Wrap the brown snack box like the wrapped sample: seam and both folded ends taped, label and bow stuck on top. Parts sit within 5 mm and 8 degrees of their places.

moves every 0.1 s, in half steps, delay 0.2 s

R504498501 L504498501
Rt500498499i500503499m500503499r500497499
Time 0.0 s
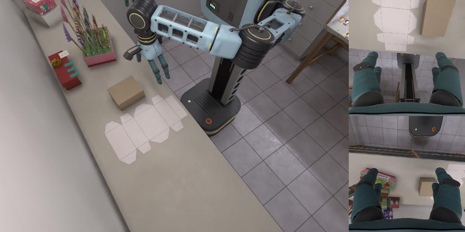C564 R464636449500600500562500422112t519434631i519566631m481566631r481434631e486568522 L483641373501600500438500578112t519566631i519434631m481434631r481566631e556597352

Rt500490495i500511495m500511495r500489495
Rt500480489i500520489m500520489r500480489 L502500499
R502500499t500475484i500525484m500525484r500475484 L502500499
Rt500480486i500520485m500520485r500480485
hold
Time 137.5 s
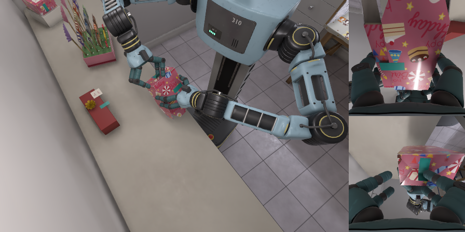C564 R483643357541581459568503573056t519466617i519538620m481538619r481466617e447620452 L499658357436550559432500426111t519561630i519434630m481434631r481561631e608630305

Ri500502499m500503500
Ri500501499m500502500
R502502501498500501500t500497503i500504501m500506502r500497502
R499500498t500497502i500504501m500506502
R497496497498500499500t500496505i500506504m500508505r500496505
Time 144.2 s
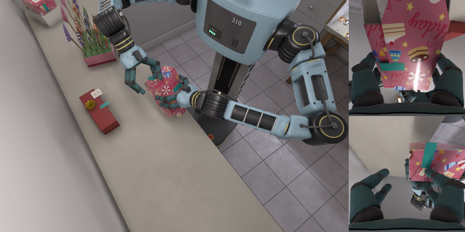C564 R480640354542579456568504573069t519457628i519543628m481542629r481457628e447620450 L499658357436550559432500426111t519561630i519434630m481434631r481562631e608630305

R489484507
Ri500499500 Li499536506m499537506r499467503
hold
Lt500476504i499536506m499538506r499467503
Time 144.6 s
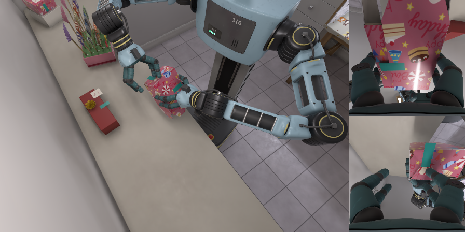C564 R478638354542579456568504573071t519457628i519545629m481542629r481457628e447620450 L499658357436550559432500426111t519561630i519434630m481434631r481562630e608630305

hold
Ri500499500 Li499536506m499538505r499468503
Rt500499500i500500501m500501500r500499500
Rt500493502i500506502m500507502r500493502
Rt500485503i500515503m500516503r500485503
Rt500480502i500520502m500521502r500480502
Rt500486501i500517500m500518500r500482501
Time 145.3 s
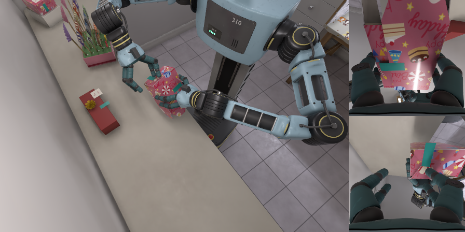C564 R478638354542579456568504573076t519454629i519546630m481546630r481454629e447620450 L499658357436550559432500426112t519561630i519433630m481434631r481562630e608630305

Rt500490500i500511500m500511500r500489500
Rt500496500
Ri500502500m500501500
hold
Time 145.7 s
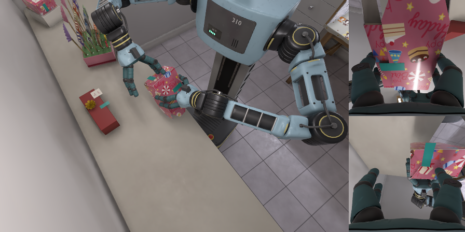C564 R478638354542579456568504573112t519435631i519565631m481566631r481435631e447620450 L499658357436550559432500426112t519561630i519433630m481434631r481562630e608630305

R496500499
R486500492
R475502484
R470502481
R474504482
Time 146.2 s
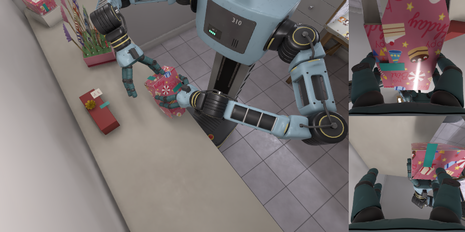C564 R477638354542579456568504573112t519434631i519566631m481566631r481434631e447620450 L499658357436550559432500426112t519561630i519433630m481434631r481562630e608630305

R487508488 Li499536506m499538505r499467503
R500508494 Li499536506m499538505r499467503
R505508497 Li499536506m499538505r499467503
R507508498 Li499536506m499538505r499467503
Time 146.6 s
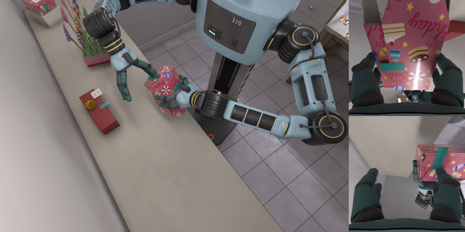C564 R473639351543579456568504573112t519434631i519566631m481566631r481434631e447620447 L499658357436550559432500426112t519561630i519433630m481434631r481561631e608630305

R505508497 Li499535506m499538505r499467503
R506506500 Li499535506m499538505r499467503
R508502502 Li499536506m499538505r499467503
R511498505 Li499536506m499538505r499467503
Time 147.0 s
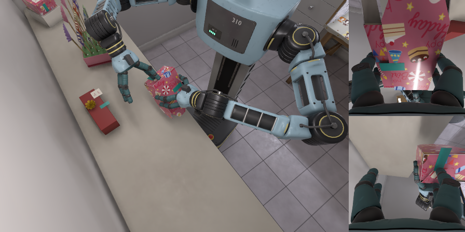C564 R473640350542579456568504573112t519434631i519566631m481566631r481434631e447621447 L499658357436550559432500426112t519561630i519433630m481434631r481561631e608630305

R513498506 Li499536506m499538505r499467503
R511498505 Li499535506m499538505r499468503
Li499535506m499538505r499468503
Li499536506m499538505r499468503
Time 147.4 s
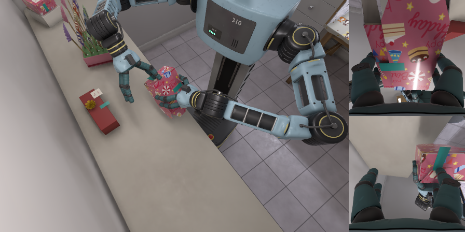C564 R475640350542579456568504573112t519434631i519566631m481566631r481434631e447621447 L499658357436550559432500426111t519561631i519433630m481434631r481561631e608630305

Li499536506m499538505r499468503
Li499535506m499538505r499468503
Li499535506m499538505r499468503
Li499535506m499538505r499468503
R501498502 Li499535506m499538505r499468503
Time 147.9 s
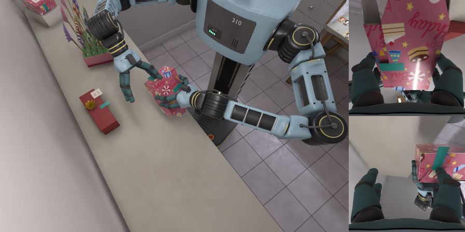C564 R475640351543579456568504573112t519434631i519566631m481566631r481434631e447621447 L499658357436550559432500426111t519561631i519433630m481434631r481561631e608630305

R498496501 Li499535506m499538505r499468503
R494496500 Li499535506m499538505r499468503
R494498498 Li499535506m499538505r499468503
R497502497 Li499535506m499538505r499467503
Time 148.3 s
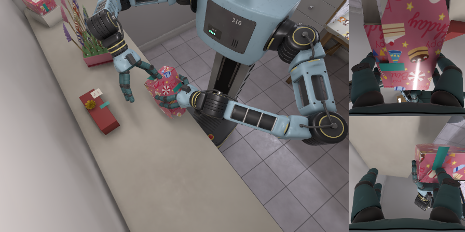C564 R475640351543579456568504573112t519434631i519566631m481566631r481434631e447620447 L499658357436550559432500426111t519561631i519433630m481434631r481561631e608630305

R501504498 Li499535506m499538505r499467503
R503506497 Li499535506m499538505r499467503
R505506497 Li499535506m499538505r499467503
R504506499 Li499535506m499538505r499467503
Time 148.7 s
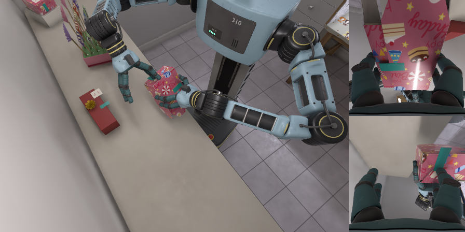C564 R474640350542579456568504573112t519434631i519567631m481566631r481434631e447621447 L499658357436550559433500426111t519561631i519433630m481434631r481561631e608630305

Li499535506m499538505r499467503
R508502502i500498501 Li499535506m499538505r499467503
R511500505 Li499535506m499538505r499467503
R513500506i500497501 Li499536506m499538505r499468503
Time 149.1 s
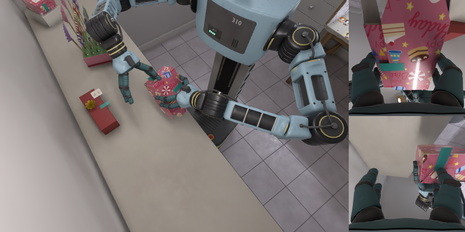C564 R474641350543579456568503573112t519434631i519568630m481566631r481434631e447621447 L499658357436550559433501426112t519561631i519433630m481434631r481561631e608630305

R513500506 Li499535506m499538505r499468503
R511500503 Li499535506m499538505r499468503
R510500503 Li499535506m499538505r499468503
Ri500501500 Li499535506m499538505r499468503
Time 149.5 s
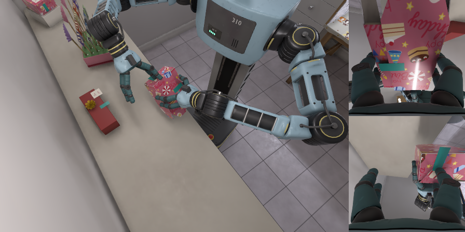C564 R475641350543579457568503573112t519434631i519565631m481566631r481434631e447621447 L499658357437550559432501426111t519561631i519433630m481434631r481561631e608630305

Li499535506m499538505r499468503
Ri500502500 Li499535506m499538505r499468503
Li499535506m499538505r499468503
R502498501i500503499 Li499535506m499538505r499468503
R499492504 Li499535506m499538505r499468503
R494486505i500503499 Li499535506m499538505r499468503
R491482508 Li499535506m499538505r499468503
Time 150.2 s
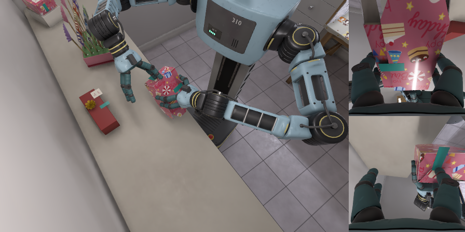C564 R476640351543579457568503573112t519434631i519565632m481566631r481434631e447621447 L499658357437550559432500426111t519561631i519433630m481434631r481561631e608630305

R491482508 Li499535506m499538505r499468503
Ri500499500 Li499535506m499538505r499468503
Li499535506m499538505r499468503
R502496501 Li499535506m499538505r499468503
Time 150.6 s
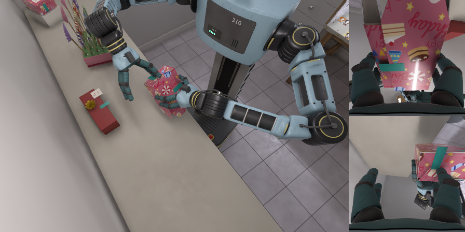C564 R474638351542579456568504573112t519434631i519567631m481566631r481434631e447620448 L499658357436550559432500426111t519561631i519433630m481434631r481561631e608630305

Li499535506m499538505r499468503
Li499535506m499538505r499468503
Li499535506m499538505r499468503
Li499535506m499538505r499468503
Li499535506m499538505r499468503
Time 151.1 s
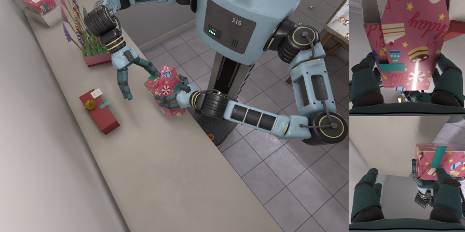C564 R474637351542579456568504573112t519434631i519566631m481566631r481434631e447620448 L499658357436550559432500426111t519561631i519433630m481434631r481561631e608630305

Li499535506m499538505r499468503
Li499535506m499538505r499468503
Li499535506m499538505r499468503
Li499535506m499538505r499468503
Li499535506m499538505r499468503
Li499535506m499538505r499468503
Li499535506m499538505r499467503
Li499535506m499538505r499467503
R502502507502500501500t500512500i500488500m500488500r500512500 Li499535506m499538505r499468503
R504504516 Li499535506m499538505r499468503
R505508525504500501500t500511500i500489500m500488500r500512500 Li499535506m499538505r499468503
R506510529504500501500t500510500i500489500m500489500r500511500 Li499535506m499538505r499467503
R505512531506500502500t500511498i500489499m500489499r500511499 Li499535506m499538505r499467503
R505512531t500511495i500489496m500489495r500511495 Li499535506m499538505r499468503
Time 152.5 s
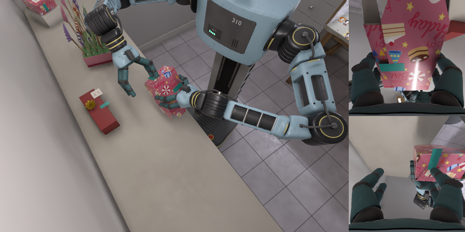C564 R474638354542580457569503573092t519446631i519554631m481554631r481446631e447620449 L499658357436550559432500426111t519561631i519433630m481434631r481561631e608630305

R505512531506500500500t500512488i500489490m500489489r500511489 Li499535506m499538505r499468503
R505512531t500516483i500483482m500483482r500517482 Li499535506m499538505r499468503
R505512531506500500500t500514485i500485484m500485484r500515484 Li499535506m498538505r499467503
R506512529t500510489i500488487m500488488r500512488 Li498535506m498538505r499467503
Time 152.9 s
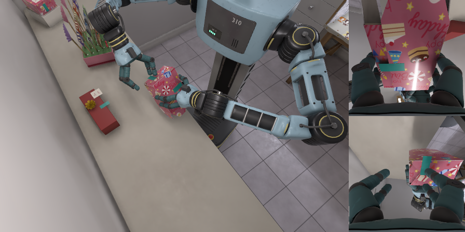C564 R475641359542581459569501573063t519461624i519541626m481540625r481459625e447620453 L499658357436550559432500426111t519561631i519433630m481434631r481561631e608630305

R506510529506500502500t500508494i500492492m500491492r500509492 Li498535506m498538505r499468503
R506510529506502502500t500501500i500497499m500497499r500503499 Li498535506m498538505r499468503
R505510531t500507496i500488494m500488494r500512494 Li498535506m498538505r499468503
R505512531506500502500t500502499i500498498m500498499r500502499 Li498535506m498538505r499467503
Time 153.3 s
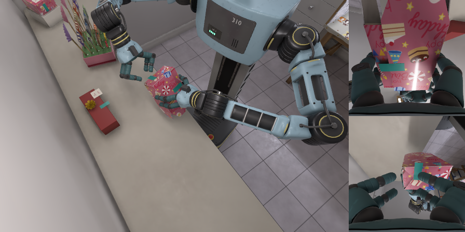C564 R475643363541582461569500573034t519476610i519526611m481525611r481475611e447620457 L499658357436550559432500426111t519561631i519433630m481434631r481561631e608630305

R505512531t500501498i500500498m500499498r500502498 Lt500476503i498535506m498538505r499467503
R505512531506500500500t500499500i500502500 Li498535506m498538505r499467503
R505510525m500501500 Li498535506m498538505r499468503
Rr500499500 Li498535506m498538506r499468503
